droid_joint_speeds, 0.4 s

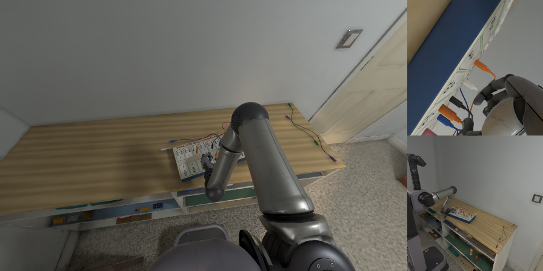R joints 105 2 19 128 11 98 -92, 444 -105 84, 70 -62 -36, 67 75 0, 13, tips 14 22 91, 14 57 92, 5 37 57, -8 35 50. Torso joints 787. Base. Head -8 52. Camera 125 -11 673, 61 -9 -79, -14 -99 0

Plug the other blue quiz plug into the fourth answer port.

[0.97, 0.64, 0.53, 0.21, 0.78, -1.27, -0.32, 0.83, 0.000, 0.000, 0.000, 0.000, 0.000, 0.000, 0.000, -0.004, 0.011, 0.000, -0.003, 0.007, 0.000, 0.000, 0.000, 0.000, 0.00, 0.00]
